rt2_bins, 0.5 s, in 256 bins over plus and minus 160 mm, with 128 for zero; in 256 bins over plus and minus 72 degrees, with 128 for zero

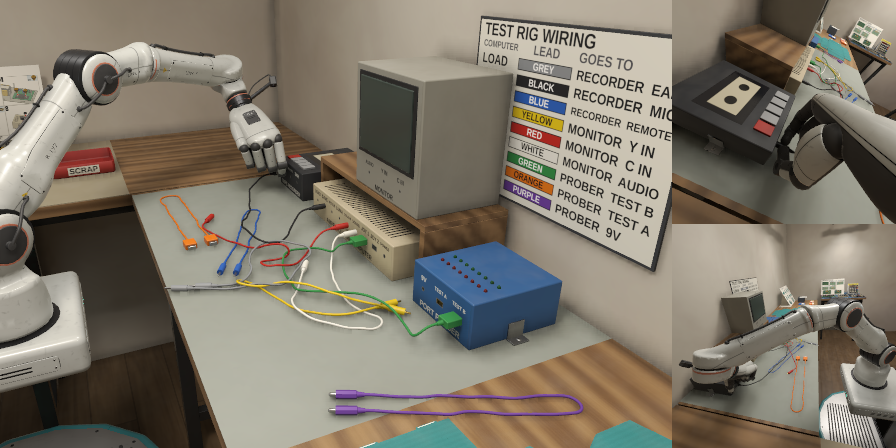R 694 258 33, 24 1 -97, 0 -100 -1, 0, tips 24 53 155, 26 78 157, 9 64 89, -14 61 79, -31 60 72. Base. Camera 223 -1093 519, 39 83 -40, 90 -43 0

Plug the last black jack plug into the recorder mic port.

0 135 128 129 128 128 128 255 127 128 127 128 128 128 128 128 128 128 128 128 128 128 128 128 128 128
